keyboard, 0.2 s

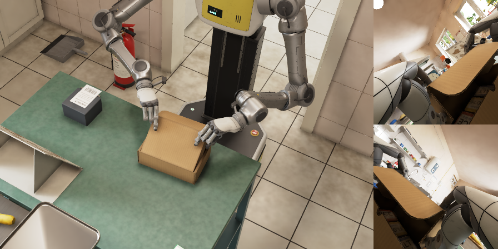R -57 1421 1226, 12 76 -64, 16 -65 -74, 31, tips 13 19 135, 16 84 136, 6 47 81, -11 43 71. L 127 1420 1143, -55 76 -34, 66 65 38, 31, tips 13 -19 134, 16 -84 135, 6 -47 81, -11 -43 72. Base. Camera 2362, 4 75 66, 100 -5 0

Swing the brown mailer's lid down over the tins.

R> a2 r5 w3 thumb -1 -4 0 index 1 3 0 L> x1
